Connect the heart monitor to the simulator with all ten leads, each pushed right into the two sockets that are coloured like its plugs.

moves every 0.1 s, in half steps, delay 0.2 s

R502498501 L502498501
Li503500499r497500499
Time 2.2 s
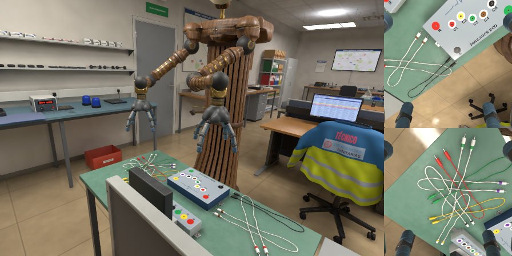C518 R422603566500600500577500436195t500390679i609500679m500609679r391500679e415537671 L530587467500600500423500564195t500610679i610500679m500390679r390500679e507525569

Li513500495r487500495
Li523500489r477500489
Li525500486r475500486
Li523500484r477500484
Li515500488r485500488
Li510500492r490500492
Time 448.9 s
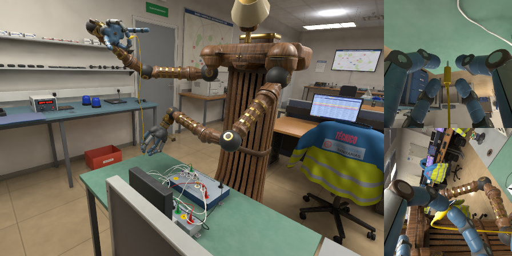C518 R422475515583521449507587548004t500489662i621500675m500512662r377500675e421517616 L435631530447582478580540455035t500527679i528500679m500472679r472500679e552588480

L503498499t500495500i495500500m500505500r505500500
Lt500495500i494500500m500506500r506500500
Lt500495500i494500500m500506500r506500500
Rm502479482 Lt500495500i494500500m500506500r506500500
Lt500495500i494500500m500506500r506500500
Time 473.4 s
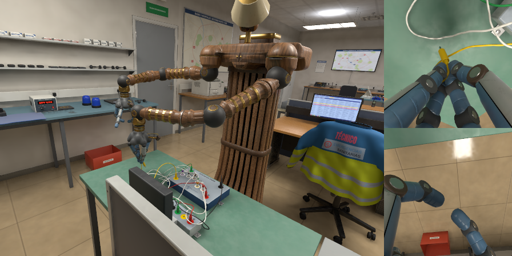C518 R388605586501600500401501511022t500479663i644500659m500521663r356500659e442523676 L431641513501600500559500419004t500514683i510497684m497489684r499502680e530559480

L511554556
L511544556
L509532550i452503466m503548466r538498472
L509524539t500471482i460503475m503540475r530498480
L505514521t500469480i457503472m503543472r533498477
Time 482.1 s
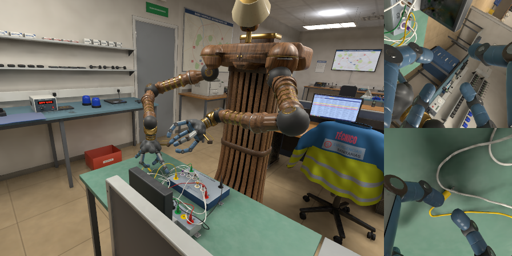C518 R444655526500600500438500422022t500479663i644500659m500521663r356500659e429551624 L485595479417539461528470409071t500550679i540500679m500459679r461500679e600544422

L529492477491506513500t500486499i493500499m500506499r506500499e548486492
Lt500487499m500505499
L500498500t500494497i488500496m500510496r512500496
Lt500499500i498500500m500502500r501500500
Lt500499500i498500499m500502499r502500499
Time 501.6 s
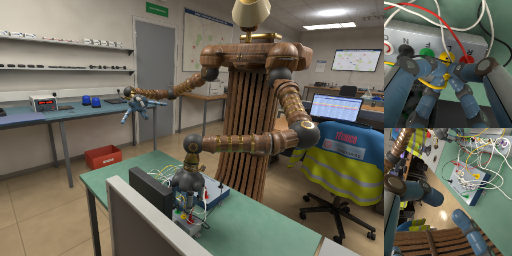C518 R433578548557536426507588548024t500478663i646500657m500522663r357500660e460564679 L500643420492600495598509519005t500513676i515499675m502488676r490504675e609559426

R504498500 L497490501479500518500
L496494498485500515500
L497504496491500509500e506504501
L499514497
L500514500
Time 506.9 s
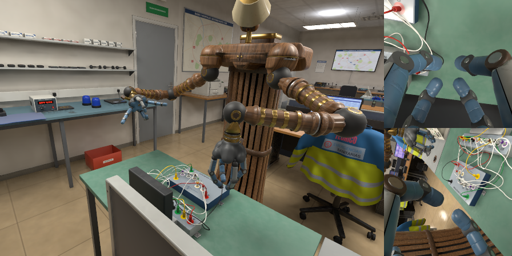C518 R433578547557535426507588548024t500478663i646500657m500522663r357500660e460564679 L544610421499600499598501519036t500529679i528500679m500472679r472500679e652544425

L590488501
L577490501
L546492500
hold
L502500501
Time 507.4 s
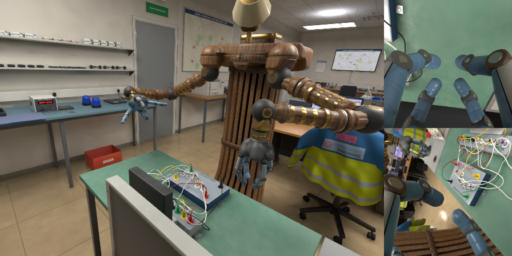C518 R433578547557536426507588548024t500478663i646500657m500522663r357500660e460564679 L568607421499600500598501519038t500529679i529500679m500472679r472500679e672542433

hold
hold
hold
hold
hold
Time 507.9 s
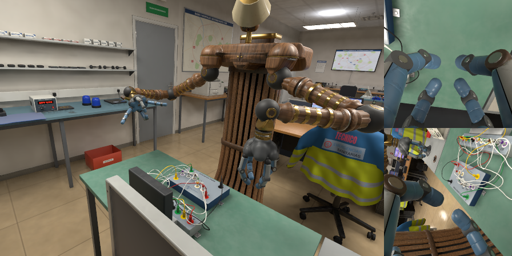C518 R433578547557536426507587548024t500478663i646500657m500522663r357500660e460564679 L568607421500600500598500519038t500529679i529500679m500472679r472500679e672542433

hold
hold
hold
hold
hold
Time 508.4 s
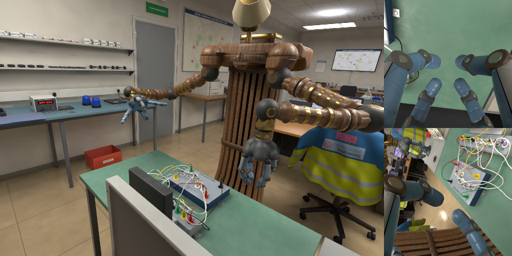C518 R433578547557536426507587548024t500478663i646500657m500522663r357500660e460564679 L568607421500600500598500519038t500529679i529500679m500472679r472500679e672542433

hold
hold
hold
hold
hold
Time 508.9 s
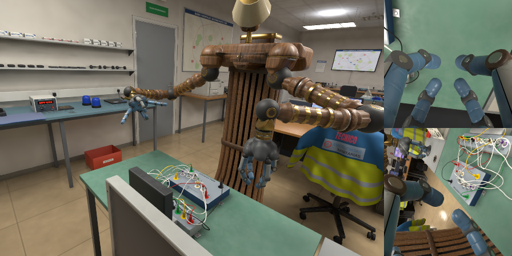C518 R433578547557536426507587548024t500478663i646500657m500522663r357500660e460564679 L568607421500600500598500519038t500529679i529500679m500472679r472500679e672542433

done
